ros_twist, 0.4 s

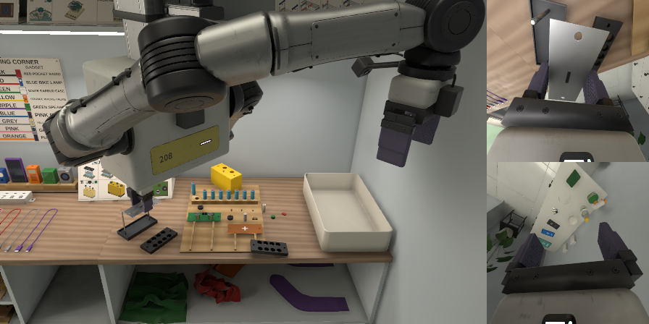R 579 31 723, 0 0 -100, 0 100 0, 94. L -331 82 139, 1 0 -100, 99 12 1, 59. Base. Camera 735 -486 944, -60 64 -47, 72 69 2

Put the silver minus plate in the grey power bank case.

right_twist: {linear: {x: 0.000, y: 0.000, z: 0.000}, angular: {x: 0.00, y: 0.00, z: 0.00}}
right_gripper: {position: 0.094}
left_twist: {linear: {x: -0.108, y: -0.010, z: -0.018}, angular: {x: 0.00, y: 0.00, z: 0.00}}
left_gripper: {position: 0.049}
cmd_vel: {linear: {x: 0.000, y: 0.000}, angular: {z: 0.000}}
